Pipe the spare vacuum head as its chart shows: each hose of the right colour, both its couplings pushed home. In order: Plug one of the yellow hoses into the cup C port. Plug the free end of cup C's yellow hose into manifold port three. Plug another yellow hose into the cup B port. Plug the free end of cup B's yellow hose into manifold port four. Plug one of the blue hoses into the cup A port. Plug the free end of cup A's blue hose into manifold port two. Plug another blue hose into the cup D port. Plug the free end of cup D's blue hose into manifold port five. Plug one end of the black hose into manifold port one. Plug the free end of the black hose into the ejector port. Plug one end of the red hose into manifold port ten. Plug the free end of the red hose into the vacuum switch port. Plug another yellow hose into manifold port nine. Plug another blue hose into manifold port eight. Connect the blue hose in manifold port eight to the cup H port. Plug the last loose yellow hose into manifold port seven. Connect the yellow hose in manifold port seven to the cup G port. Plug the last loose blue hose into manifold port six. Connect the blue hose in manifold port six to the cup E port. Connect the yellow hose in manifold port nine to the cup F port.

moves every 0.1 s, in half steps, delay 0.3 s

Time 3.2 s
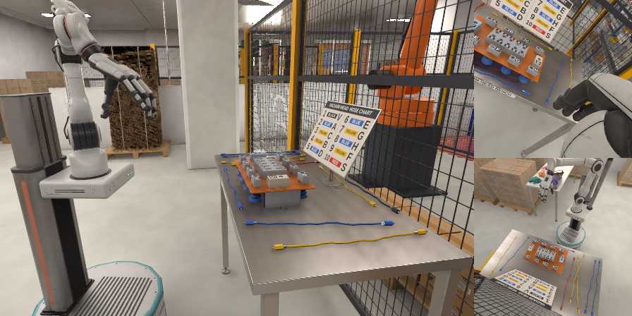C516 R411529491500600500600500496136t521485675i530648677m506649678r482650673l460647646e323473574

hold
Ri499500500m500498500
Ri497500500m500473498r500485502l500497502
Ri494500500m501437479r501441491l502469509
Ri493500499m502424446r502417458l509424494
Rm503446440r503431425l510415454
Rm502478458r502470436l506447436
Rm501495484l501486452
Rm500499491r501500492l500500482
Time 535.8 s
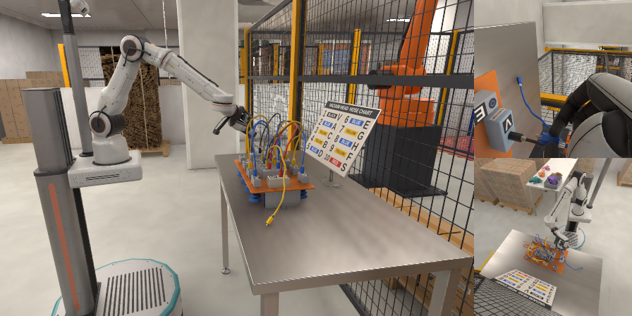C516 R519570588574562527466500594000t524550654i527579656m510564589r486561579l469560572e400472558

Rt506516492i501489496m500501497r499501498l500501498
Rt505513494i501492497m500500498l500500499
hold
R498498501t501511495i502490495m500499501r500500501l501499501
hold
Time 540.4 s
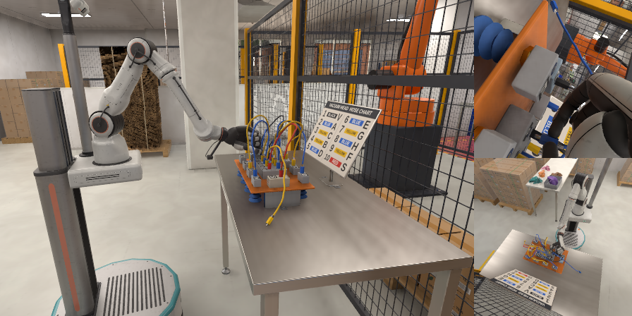C516 R531586572589532467533506594001t526550655i527579657m510564588r486561579l468560572e405474565

R492502498
R490502497
R494504498t502514494i501487493
R497506497t503516492i502485491
R497508497t503518491i502483490
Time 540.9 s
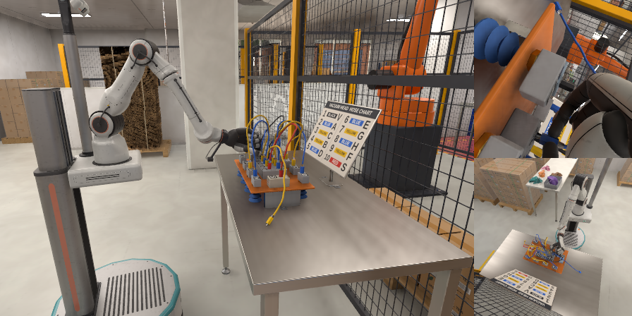C516 R530587572589531467533506594001t526550655i527579657m510564588r486561579l468560572e406475565

R497510497t504520489i503481488
Rt504523488i500479487
Rt505524487i499478487
Ri503479488
Rt506524487i504480488
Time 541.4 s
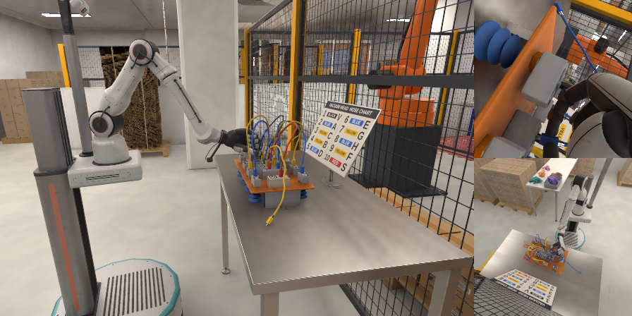C516 R530588572589531467533506594000t524550655i529578656m510564588r486561579l468560572e406475564

hold
hold
hold
hold
hold
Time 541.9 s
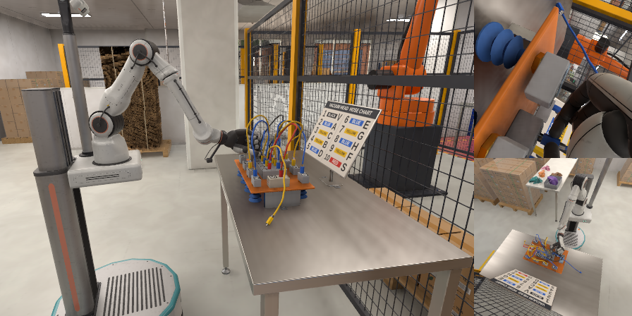C516 R530588571589531467533506594000t524550654i526578656m510564588r486561579l468560572e406475564

Rt506520490i503483491
Rt505516492i502487494
Rt505512495i500490496
Rt504510495i499492496
Rt504508496i501494497
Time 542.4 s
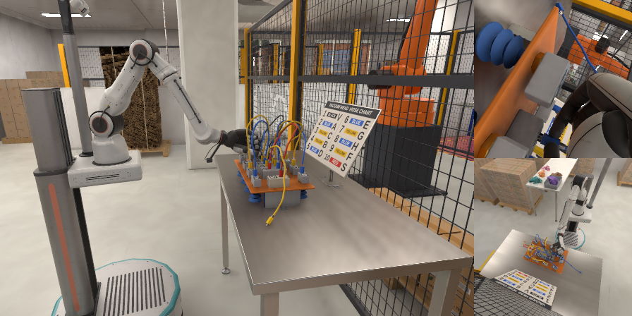C516 R530588571589531467533506594000t524550655i527578656m510564588r486561579l468560572e406475564

Rt503507497i501495498
Rt503507497
Rt503508497i501494498m500500502r500500501l501500501
Rt503515493i502487493m500499503r500499502l501499503
Rt504523489i504480488l501499502
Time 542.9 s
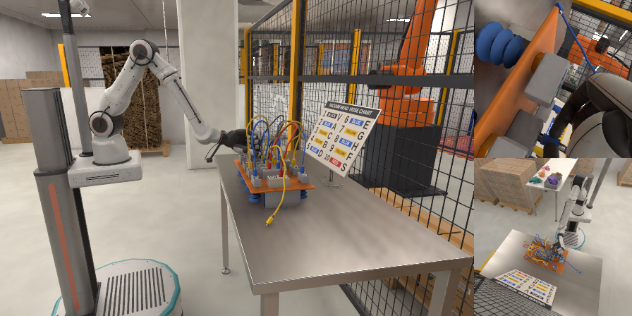C516 R530588571589531467533506594001t525549654i526579657m510564588r486561579l468560572e406475564

Rt505524488i505479487m499500500l501500500
Rt505525487r499501499
Rm500501498
Rr500501498
Rl500500499
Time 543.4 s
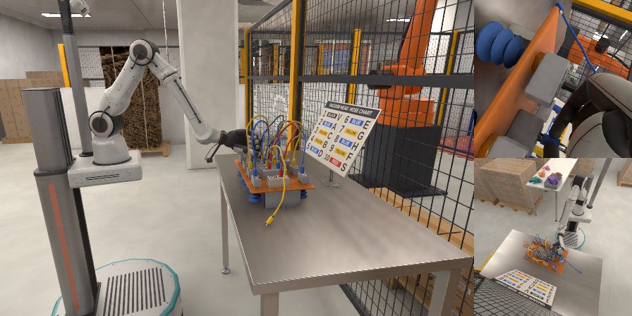C516 R530588571589531467533506594000t525550655i526578656m509563591r486560581l469559573e406475564

hold
hold
R501504498
R501504496
R499506496
R495510494
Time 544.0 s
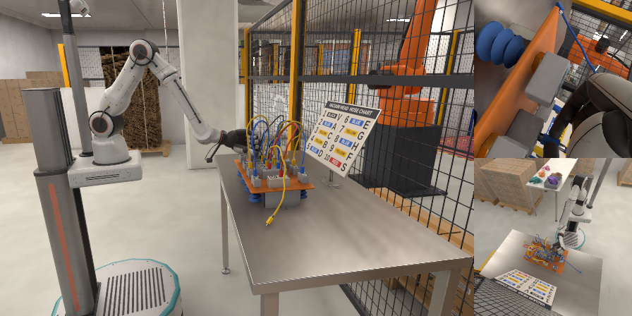C516 R530588571589531467533506594000t525550655i526578656m509564589r486561579l469559572e406475564

R499516496
R503520497
R499520498
R495520496
R497520495
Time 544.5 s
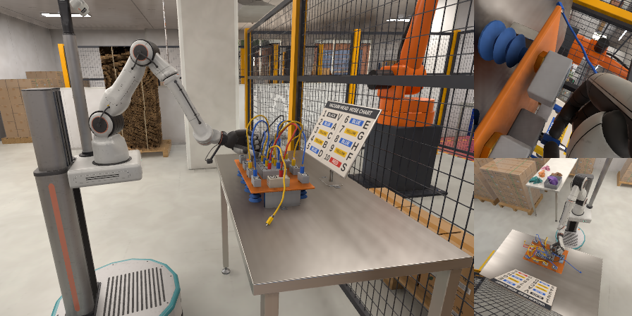C516 R530589571589531467533506594000t524551654i526578656m509564589r486561579l469559572e407476564

R499520496t504523488i504478487
hold
hold
hold
hold
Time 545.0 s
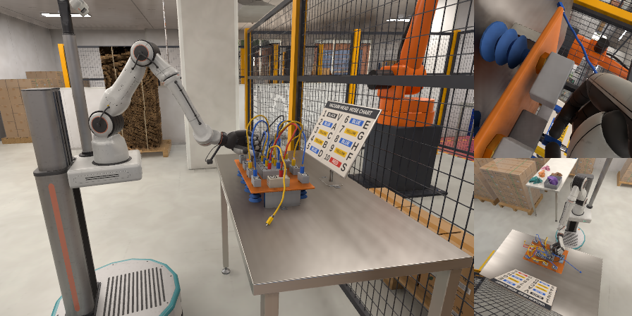C516 R530589571589531467533506594000t522551654i527578656m509564589r486561579l469559572e408476564

hold
R502508494
R504502493
R506504495
R506508495
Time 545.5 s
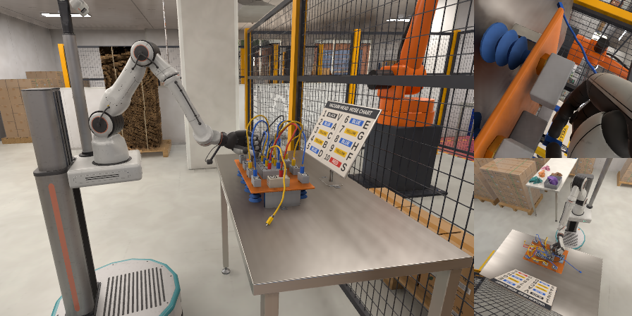C516 R530589571589531467533506594000t521551654i528578656m509564589r486561579l469559572e407476564

R506512493
R505514491
R502516492
R502518494
hold
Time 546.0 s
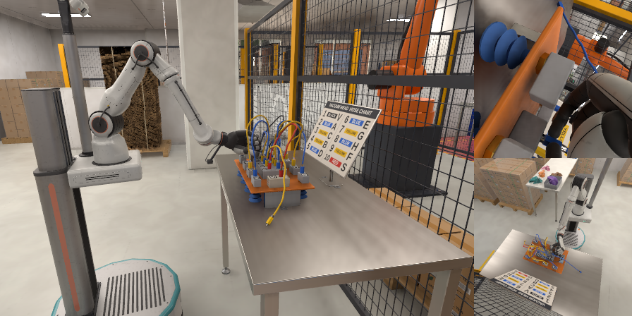C516 R530589571589531467533506594000t521551654i528578656m509564589r486561579l469559572e408476564

hold
hold
hold
hold
hold
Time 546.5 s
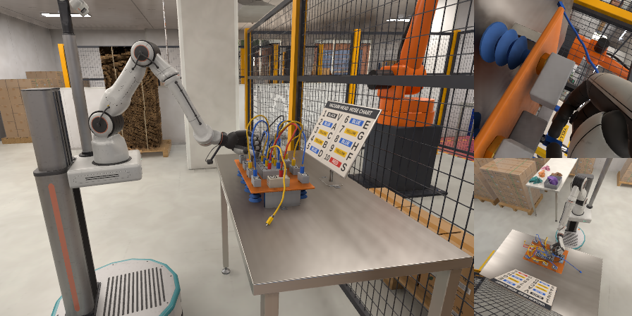C516 R530589571589531467533506594000t521551654i528578656m509564589r486561579l469559572e408476564

R496510491
R493504490
R490506491
R490510491
R491514489
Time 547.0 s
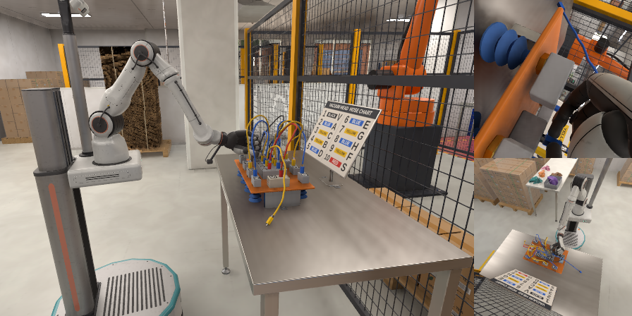C516 R530589571589531467533506594000t521552654i528578657m509564589r486561579l469559572e407476564

R493518488
R495520490
R498520493
R498520493
hold
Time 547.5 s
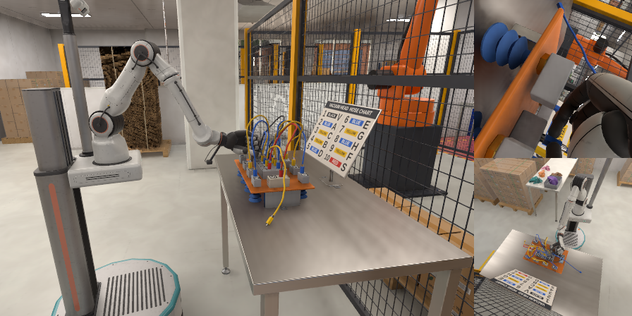C516 R530589571589530467533505594000t521552654i527579657m509564589r486561579l469559572e408476564

R496520491
hold
hold
hold
R499512489
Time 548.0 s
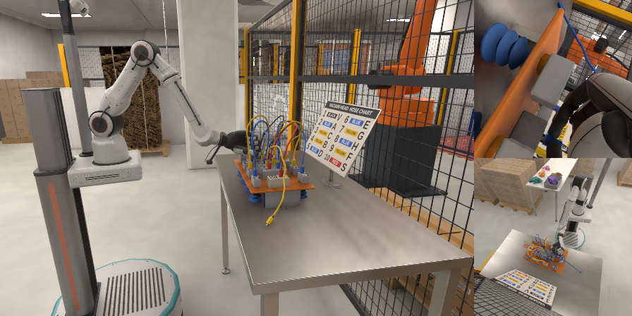C516 R530589571589531467533505594000t521552654i527579657m509564589r486561579l469559572e408476564

R503506490
R507508492
R507512492
R507516490
R506518487
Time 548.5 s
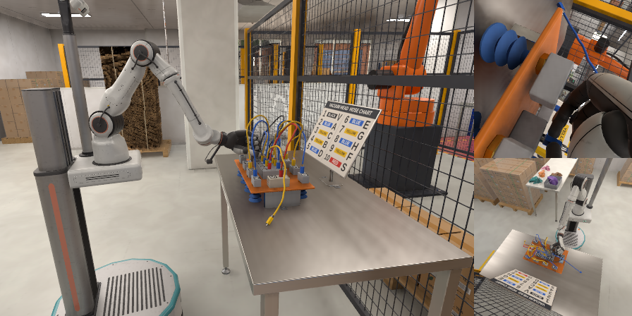C516 R530589571589531467533506594000t521552654i528579657m509564589r486561579l469559572e407476564

R501520490
R498522491
hold
hold
hold
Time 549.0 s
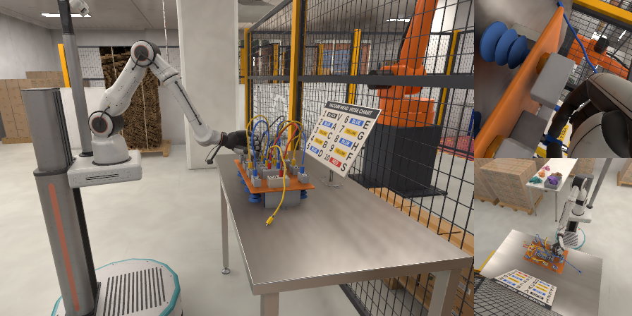C516 R530589571589531467533505594000t520552654i528579657m509564589r486561579l469559572e408477564

hold
hold
R491512487
R486506485
R485510487
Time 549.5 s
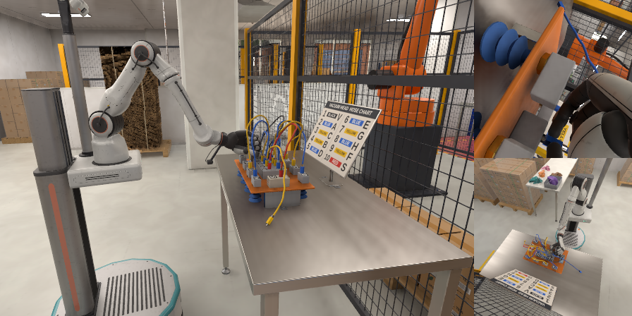C516 R530590571589531467533506594000t520552654i528579657m509564589r486561579l469559572e408477564

R487516488
R487518486
R490520485
R491522487
R494524492
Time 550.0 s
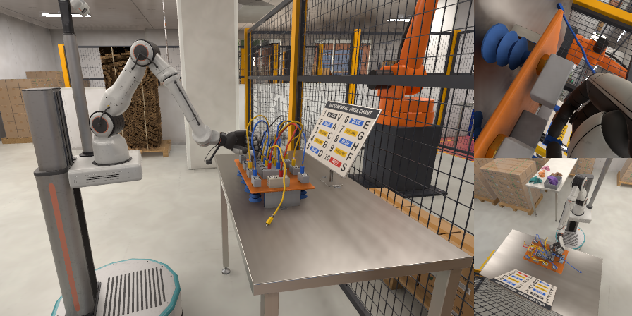C516 R529589571590530467533505594000t521553655i527580658m509564589r486561579l469559572e407476564

R495522490
R495520490
R495520488
R493520488
hold
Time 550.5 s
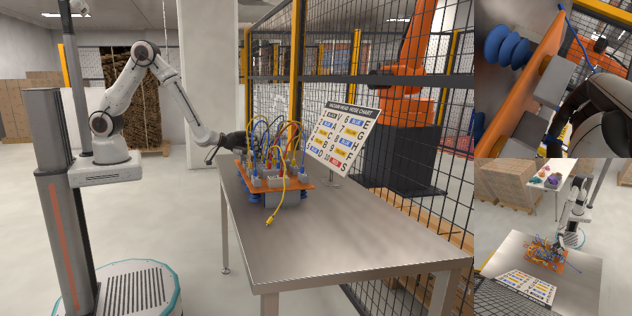C516 R529590571589530467533505594000t521553654i527580658m509564589r486561579l469559572e408476564

hold
R496512493
R497506495
R499498498
R501494498
R501494498
R499494498
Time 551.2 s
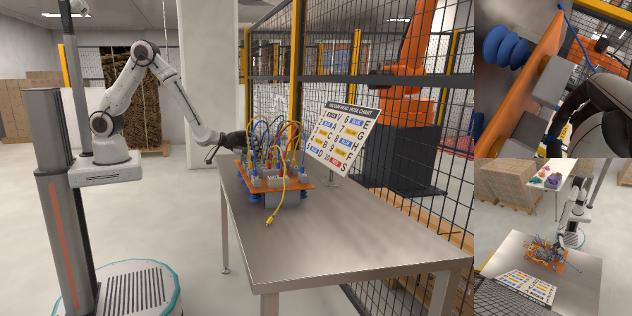C516 R529590571589531467533505594000t521553655i527579658m509564589r486561579l469559572e407476564

hold
hold
hold
R502492501
R508488502
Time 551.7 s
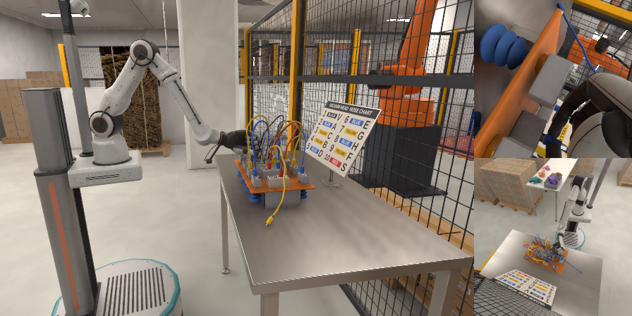C516 R529589571589531467533506594000t522553655i528579658m509564589r486561579l469559572e406476564

R510484503
R508488502t505520488i502479486
R503492503t505516491i502483490m500500498r499501499l500501499
Rt504512493i501487492m500501497r499501498
Rt504510495i501490494m500500499
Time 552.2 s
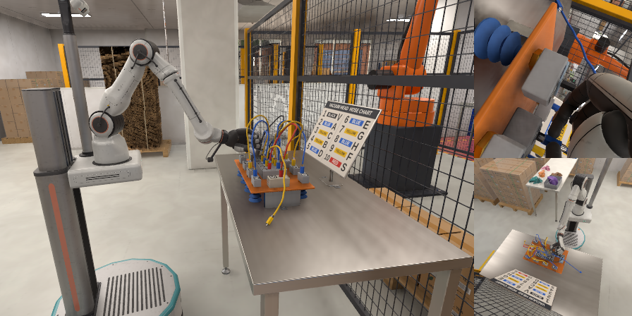C516 R531587572589531467533506594000t522552655i528579657m509564589r486561579l469559572e406475565

Rr500500499l501500500
Rm500499502r500500501
hold
R498498499501500498500
R494500498506504485500
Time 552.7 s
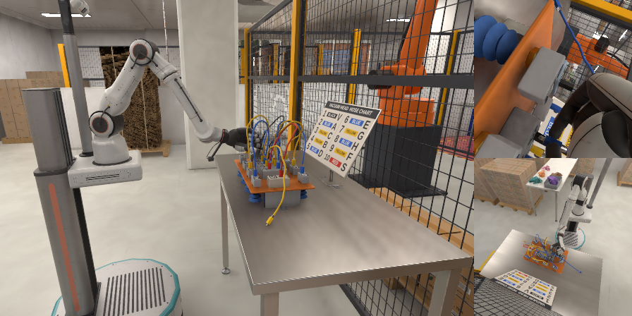C516 R532587572589531467533506594000t522551655i526578657m509564588r485562578l468560571e406475565

R488502497512506474500
R490502497508504479500t503512494i502489494l501499501
R495498496501502490500t504514493i503486492
Rt504516492i503484491
Rt503512494i502488493r500500499l500501500
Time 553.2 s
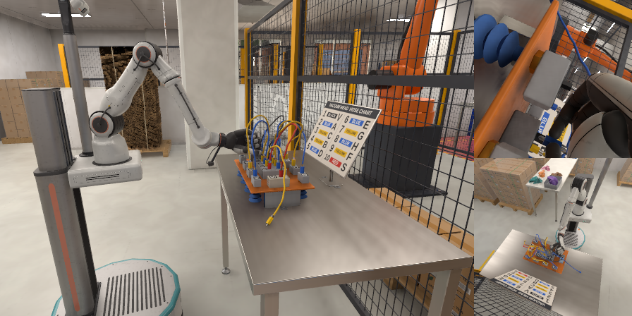C516 R530586572591523466536496593000t522551655i526578657m509564589r485562579l468560571e410478564

Rt503510495i502490495
Ri502490494
Rl501500500
R500504500
R500508500
R498508499
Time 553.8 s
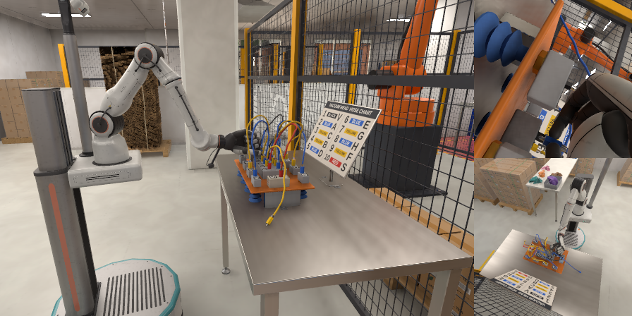C516 R530586571591521465536497593000t521551655i526578657m509564589r486562579l468560571e411479564

R496506499
R494504500
R492500500
R494504498t503513493i503487493r500500501l501499501
R498506499t503515492i503485491
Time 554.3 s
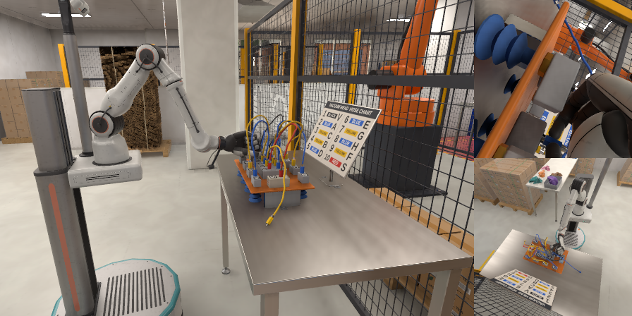C516 R531588571591521465536497593000t521551654i526578657m509564589r486562579l468560571e412480564

R498508499t503518491i503483490
R499510498t504520490i504481489
Rt505522488i504479487r500500499
Rt506522488i502478486
R496506499i505478485
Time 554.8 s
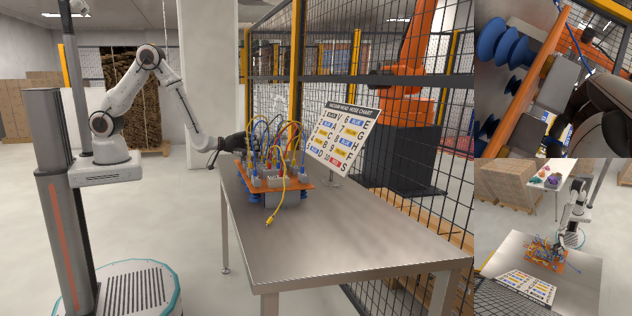C516 R530588572592520465536496593000t520551654i528579657m509564589r486562580l469559572e413480564

hold
hold
hold
hold
R494500498
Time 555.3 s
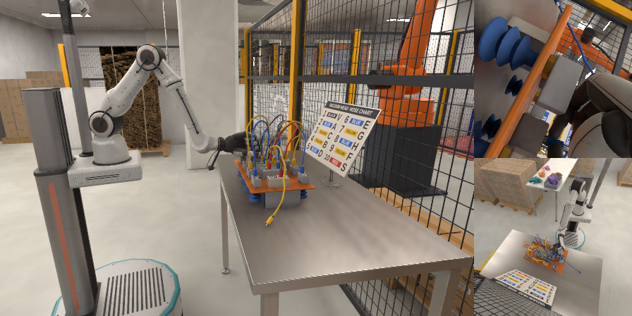C516 R530589571592520465536496593000t519552654i526579657m509564589r486561579l469559572e413480564

R492492498
R490486499
R492482500t506520489i504479486
R494488500t505516492i503483490m500501499r499501498l500501499
R496494499t504512494i502487492m500501498l500501498
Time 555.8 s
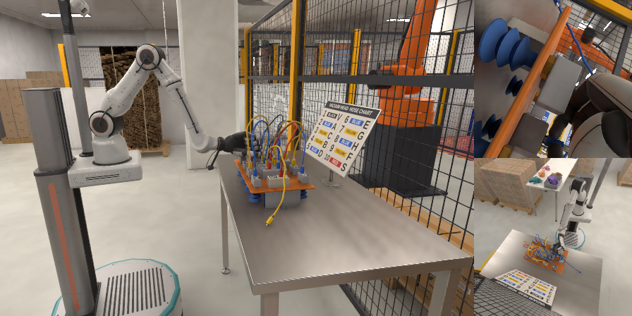C516 R530589571591521465536497593000t519552654i526579657m509564589r486561579l469559572e412480564

Rt503511494i498490494m500501499l500501499
Rt504511494i495493495
Rt505510495i500491495m500499501r500500501l501500501
Ri501490494l501499501
hold
